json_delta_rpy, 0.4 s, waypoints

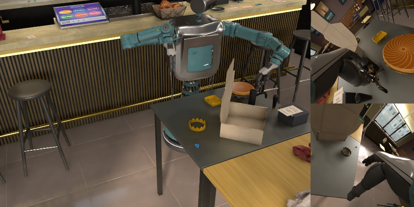R 426 -330 270, 0 0 -100, 97 -26 0, 96, tips 15 -12 123, 21 106 124, 4 106 125. L 633 189 146, 0 -1 -100, -17 99 -1, 41, tips 15 -19 124, 24 -74 126, 7 -75 126. Base. Camera 2015 -948 997, -82 26 -50, 32 95 -3

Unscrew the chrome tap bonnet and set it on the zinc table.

{"right": {"position": {"x": -0.4, "y": 0.4, "z": 0.4}}, "left": {"position": {"x": 0.2, "y": 1.1, "z": 0.0}, "rotation": {"roll": 0.4, "pitch": 0.0, "yaw": -0.3}, "grip": 0.38, "thumb": {"thumb_x": 0.0, "thumb_y": -4.0, "thumb_z": 0.0}, "index": {"index_x": 0.0, "index_y": 3.0, "index_z": 0.0}, "middle": {"middle_x": 0.0, "middle_y": 3.0, "middle_z": 0.0}}}
